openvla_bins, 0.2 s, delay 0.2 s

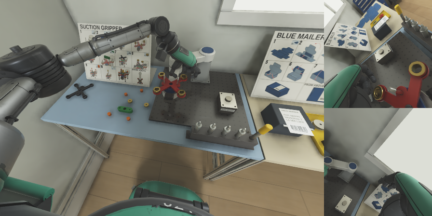R 289 -245 154, 3 60 80, 19 -79 59, 96, tips 15 -12 123, 21 106 124, 4 106 125, -13 107 122, -28 104 102. L 94 -133 522, 2 50 87, -100 -6 6, 36, tips 16 -12 112, 15 -82 113, 6 -44 73, -10 -41 63, -22 -40 57. Base. Head 11 45. Camera 481, -3 -60 -80

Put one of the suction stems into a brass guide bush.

128 128 128 128 128 128 255 128 128 128 128 128 128 128 128 128 128 128 128 128 128 128 128 120 118 128 128 128 105 128 129 129 128 128 128 128 128 128 128 129 129 128 129 129 128 128 128 128 128
